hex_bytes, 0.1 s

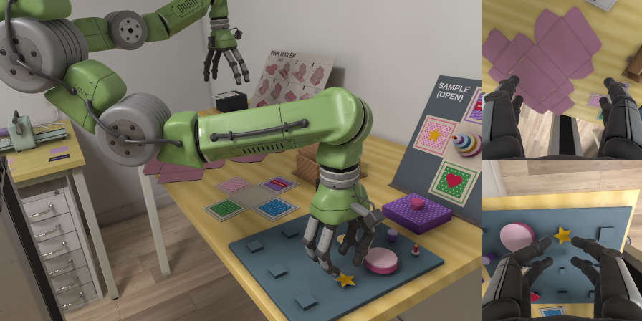R 127 425 528, 0 100 1, -90 1 -44, 29, tips 18 -23 147, 18 23 146, -18 23 146, -18 -23 147. L -71 227 1213, 0 100 0, 73 0 -69, 126, tips 18 74 147, 18 -74 147, -18 -74 147, -18 74 147. Base. Camera 476, -4 39 92, 99 10 0

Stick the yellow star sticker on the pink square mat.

8017FE8397FB80D80EC41800800800800800800800800800800800800800800800800800800000800800800800800800800800800800800800800800800
